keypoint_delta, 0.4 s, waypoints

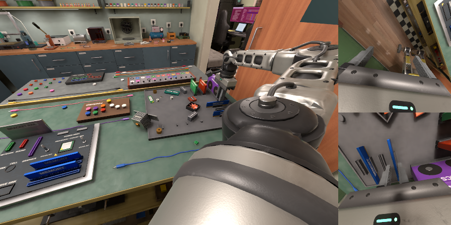R 273 368 567, 0 100 0, -20 0 98, 19. L -500 121 -204, 0 100 0, 57 0 82, 110. Base. Head -55 40. Camera 437, 0 64 77, 100 0 0

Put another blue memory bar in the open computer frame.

R500515501503500501502500501
